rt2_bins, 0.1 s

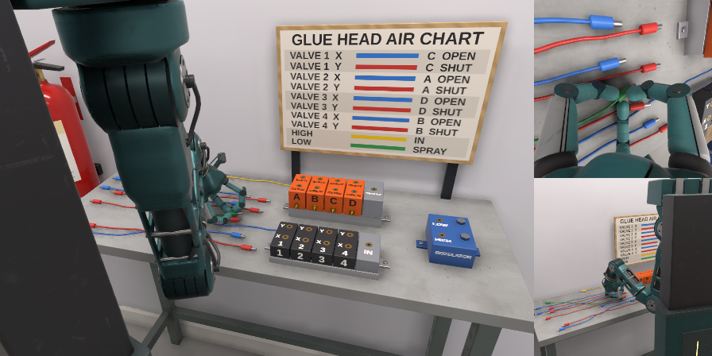R 391 153 3, 29 -39 -88, -43 -87 24, 14, tips 0 -15 135, 13 8 135, -13 7 135. Base. Camera -194 -362 534, 72 50 -48, 54 -84 -5

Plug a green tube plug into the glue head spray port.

0 128 128 128 128 128 128 255 128 128 128 128 128 128 128 128 128 128 128 128
